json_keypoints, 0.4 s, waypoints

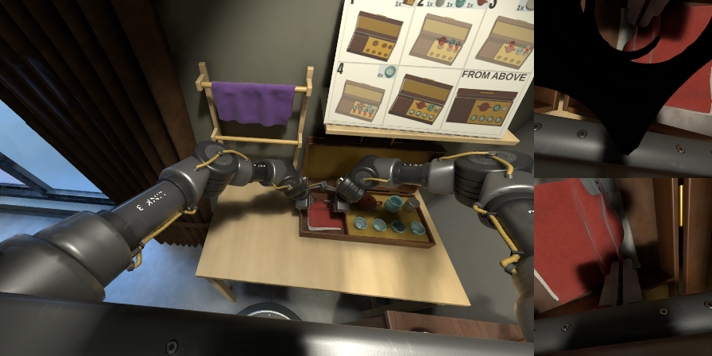R 578 -236 47, 30 0 -95, 95 -2 30, 3. L 581 -140 47, 27 -43 -87, -95 2 -30, 3. Base. Head 5 52. Camera 125 5 758, 62 5 -78, 8 -100 0
{"right": {"points": [542.1, -236.2, 161.0, 567.5, -235.6, 43.1, 589.3, -236.0, 50.1]}, "left": {"points": [549.0, -88.9, 151.0, 570.1, -139.8, 43.7, 591.5, -140.2, 50.6]}, "base": [0.0, 0.0, 0.000], "head": [0.079, 0.899]}

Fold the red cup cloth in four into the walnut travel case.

{"right": {"points": [547.0, -236.8, 155.7, 572.0, -236.3, 37.6, 595.3, -236.7, 45.1]}, "left": {"points": [553.9, -88.7, 145.7, 574.3, -139.5, 38.2, 597.6, -140.0, 45.6]}, "base": [0.1, 0.0, 0.000], "head": [0.078, 0.898]}
